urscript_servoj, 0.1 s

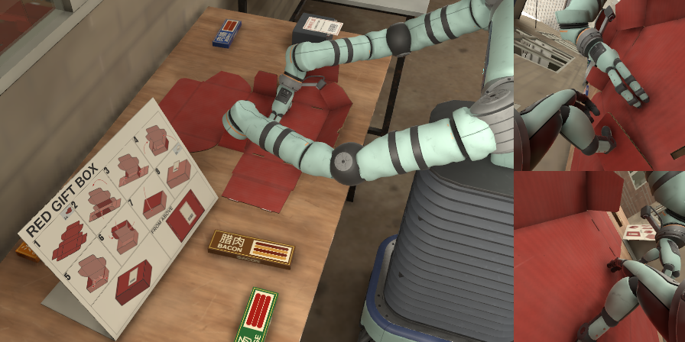R joints 57 18 -38 65 82 -69 -33, 585 -7 -3, 21 -1 -98, 14 99 2, 81, tips 13 -32 88, 18 110 89, 4 111 90. L joints 62 23 -31 48 109 -65 -63, 656 69 42, 29 -23 -93, -11 96 -27, 14, tips 16 -20 91, 15 -58 91, 5 -36 62. Torso joints 219. Base. Camera 249 1127 1033, 23 -66 -72, -94 -33 0
servoj([0.9910, 0.3178, -0.6664, 1.1277, 1.4277, -1.2033, -0.5765]) # right
rq_move(0) # right
set_thumb([0.013, -0.032, 0.088]) # right
set_index([0.018, 0.110, 0.089]) # right
set_middle([0.004, 0.111, 0.090]) # right
servoj([1.0844, 0.4065, -0.5466, 0.8315, 1.8937, -1.1358, -1.1056]) # left
rq_move(210) # left
set_thumb([0.016, -0.020, 0.091]) # left
set_index([0.015, -0.058, 0.091]) # left
set_middle([0.005, -0.036, 0.062]) # left
set_torso([0.219])
set_base([0.000, 0.000, 0.0000])

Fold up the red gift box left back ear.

servoj([0.9836, 0.3029, -0.6682, 1.0866, 1.4233, -1.1818, -0.6130]) # right
set_thumb([0.019, -0.023, 0.095]) # right
set_index([0.020, 0.107, 0.093]) # right
set_middle([0.005, 0.104, 0.094]) # right
servoj([1.1214, 0.3565, -0.6108, 0.7541, 1.7930, -1.0894, -1.0675]) # left
rq_move(207) # left
set_thumb([0.015, -0.019, 0.092]) # left
set_torso([0.218])
set_base([0.000, 0.000, 0.0004])
